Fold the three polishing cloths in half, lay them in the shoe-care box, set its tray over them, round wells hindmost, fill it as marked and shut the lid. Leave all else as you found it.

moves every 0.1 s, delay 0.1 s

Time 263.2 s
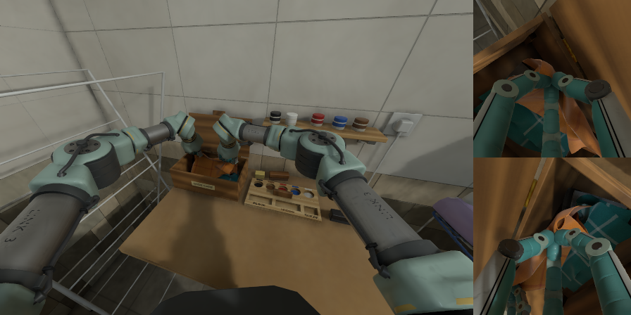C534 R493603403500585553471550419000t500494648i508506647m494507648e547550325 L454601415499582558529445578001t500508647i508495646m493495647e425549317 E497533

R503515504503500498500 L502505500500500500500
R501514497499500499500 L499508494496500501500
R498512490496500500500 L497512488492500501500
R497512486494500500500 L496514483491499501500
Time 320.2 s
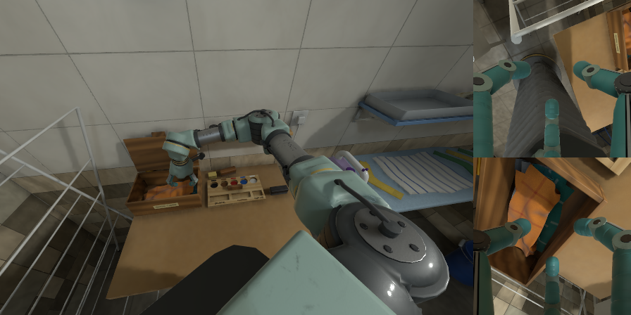C542 R446635363482597518513521403055t500465647i531518647m469518647e526564356 L395551244484597520471476593055t500535647i530482647m469482647e378517170 E462542

R518499504 B503504508
R503499501500500500500
hold
hold
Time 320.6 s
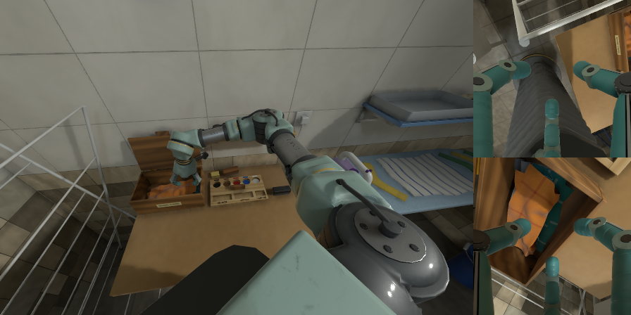C542 R447634363482597518513521403055t500465647i531518647m469518647e527564356 L396551244484597520471476593055t500535647i530482647m469482647e378517171 E462542

hold
L501499500
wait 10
R502499500
R504499502 B500503500
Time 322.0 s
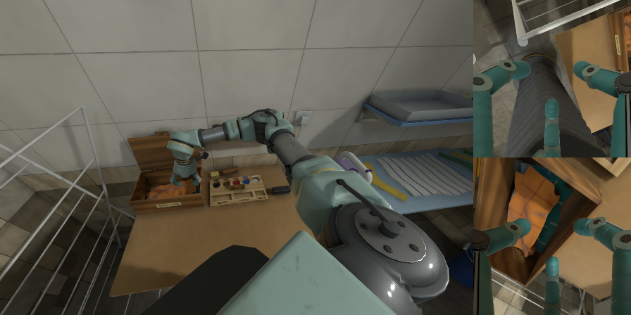C542 R447634363482597518513521403055t500465647i531518647m469518647e527564356 L395551244484597520471476593055t500535647i530482647m469482647e378517171 E462542

R506499505 B499506500
R508498507 B498509500
R509498508 B498512500
R511498509 B498513500
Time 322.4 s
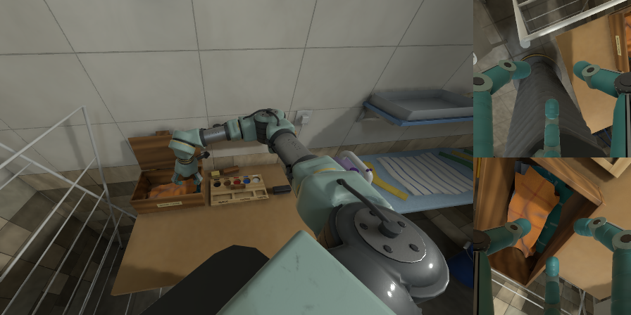C543 R449635365482597518513521403055t500465647i531518647m469518647e528564355 L395551244484597520471476593055t500535647i530482647m469482647e377517170 E462542

R511498509 B498513500
R511499510 B498512500
R510499509 B499510500
R507499507 B499506500
